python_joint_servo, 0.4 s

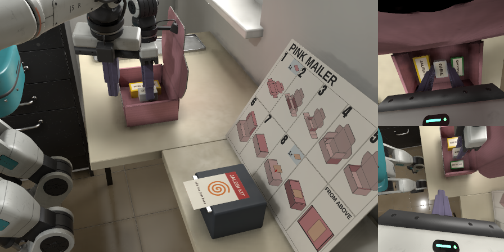R joints 134 63 -123 121 120 -74 -24, 370 -211 172, 0 28 -96, 96 -26 -7, 0. L joints 83 6 -85 76 82 -92 69, 480 -22 42, 0 0 -100, -2 -100 0, 39. Torso joints 267. Base. Camera 337 -970 607, 22 78 -59, 96 -27 1
right.servo_j([2.336, 1.092, -2.150, 2.115, 2.090, -1.285, -0.416])
right.gripper.move(0.000)
left.servo_j([1.442, 0.098, -1.487, 1.326, 1.428, -1.612, 1.204])
left.gripper.move(0.039)
torso.move(0.267)
base.move(0.000, 0.000, 0.000)

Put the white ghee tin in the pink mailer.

right.servo_j([2.336, 1.091, -2.150, 2.114, 2.091, -1.285, -0.416])
left.servo_j([1.427, 0.098, -1.523, 1.319, 1.423, -1.571, 1.201])
left.gripper.move(0.054)
